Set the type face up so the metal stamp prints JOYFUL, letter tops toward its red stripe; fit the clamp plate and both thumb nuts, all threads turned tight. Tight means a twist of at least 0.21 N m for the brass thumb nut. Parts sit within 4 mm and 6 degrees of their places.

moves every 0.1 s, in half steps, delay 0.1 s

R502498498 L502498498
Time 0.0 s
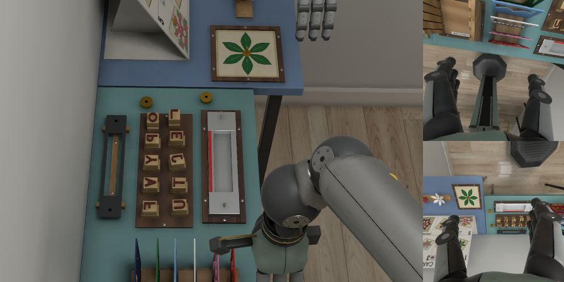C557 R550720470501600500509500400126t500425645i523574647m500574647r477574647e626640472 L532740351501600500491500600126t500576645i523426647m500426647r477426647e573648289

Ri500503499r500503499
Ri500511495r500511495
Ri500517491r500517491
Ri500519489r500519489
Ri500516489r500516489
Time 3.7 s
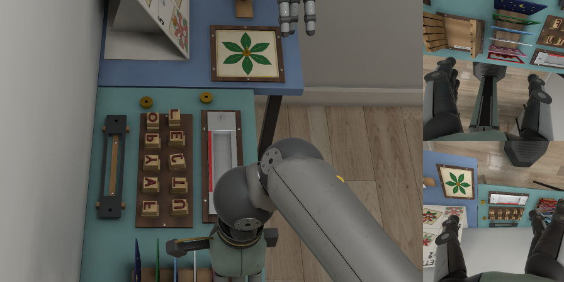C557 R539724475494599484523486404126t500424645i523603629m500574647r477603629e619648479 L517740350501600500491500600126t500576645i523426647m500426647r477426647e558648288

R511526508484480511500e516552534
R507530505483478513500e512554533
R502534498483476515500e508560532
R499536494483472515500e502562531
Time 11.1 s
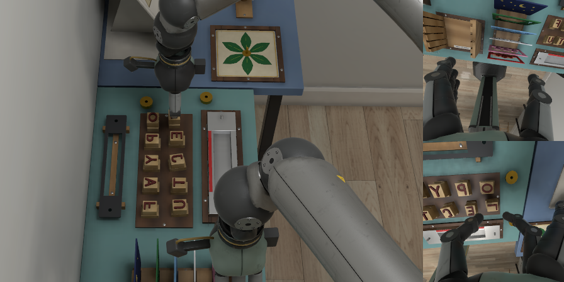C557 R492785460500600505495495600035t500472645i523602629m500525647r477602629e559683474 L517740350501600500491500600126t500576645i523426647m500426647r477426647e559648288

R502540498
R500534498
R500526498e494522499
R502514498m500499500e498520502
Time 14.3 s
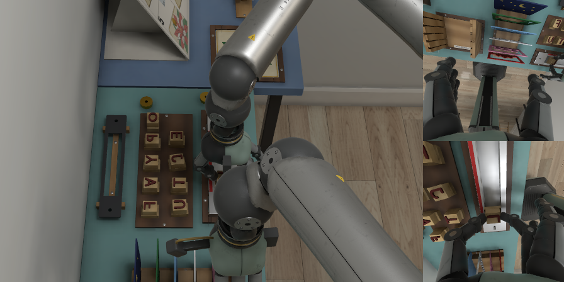C557 R518791421505600501600495502022t500479644i523579644m500518646r477577645e556688473 L517740350501600500491500600126t500576645i523426647m500426647r477426647e558647288

hold
R503502496
R503506493498502498500
R503508493
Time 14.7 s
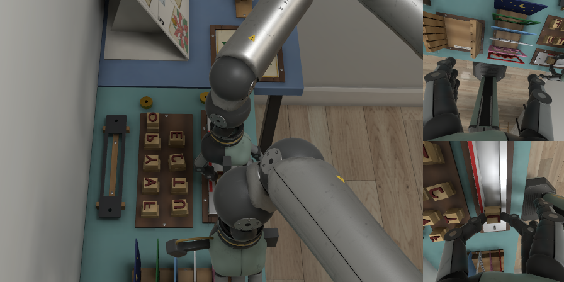C557 R518791421505600500600495502022t500479644i523578645m500518646r477577645e556688473 L517740350501600500491500600126t500576645i523426647m500426647r477426647e559647288

R503508496500500500500
R502508498
R502508498
R502510498
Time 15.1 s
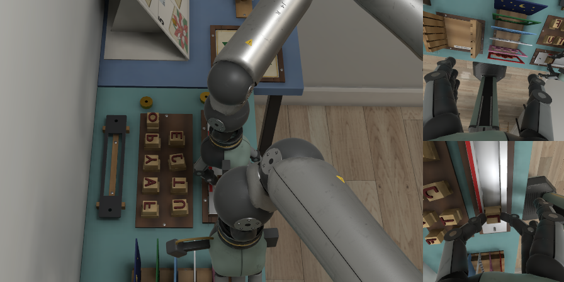C557 R518793420506600500600494501022t500479644i523578645m500518646r477577645e555690473 L517740350501600500491500600126t500576645i523426647m500426647r477426647e559647288

R503508496
R503504496
hold
R502498498
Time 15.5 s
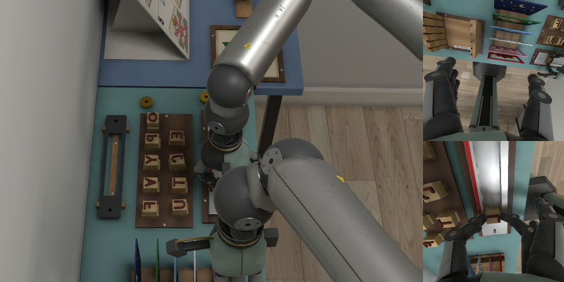C557 R518795420506600500600494501022t500479644i523578645m500518646r477577645e554690472 L517740350501600500491500600126t500576645i523426647m500426647r477426647e559647288

hold
Rt500508497m500487495
Rt500502499m500496499
Rt500499500m500501500
hold
Rt500499500
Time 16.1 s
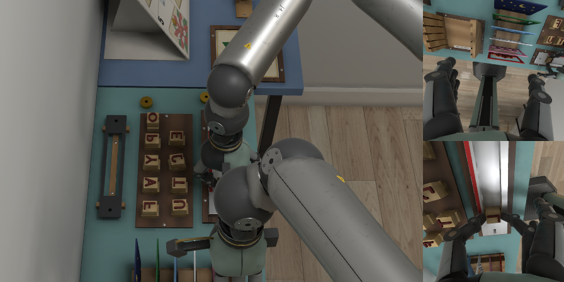C557 R518795420506600500600494501025t500478644i523578645m500520646r477577645e554690472 L517740350501600500491500600126t500576645i523426647m500426647r477426647e559647288

Rt500499500m500501500
Rt500497500m500503500
Rt500496500m500504500
Ri500505498r500505498
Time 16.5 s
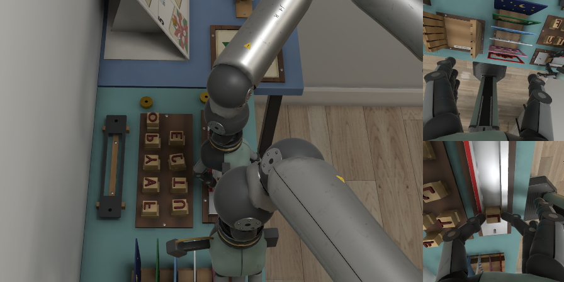C557 R518795420506600500600494501029t500476645i523578645m500522647r477577645e554690472 L517740350501600500491500600126t500576645i523426647m500426647r477426647e559647288

Rt500498500i500513493r500515492
R502492498i500514492m500502500r500517491
R500470498i500513491m500501500r500515490
R489452492i500512492r500511492
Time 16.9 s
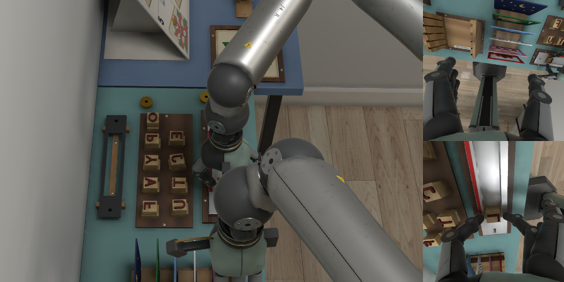C557 R518794420506600500600494501034t500473645i523590639m500525647r477593637e554690472 L517740350501600500491500600126t500576645i523426647m500426647r477426647e559647288

R462456474502498500500i500510492r500504496
R437470459502496500500i500507495r500507494
R420484450500494500500r500504496e445484428
R422496450i500504497r500503497e449488427
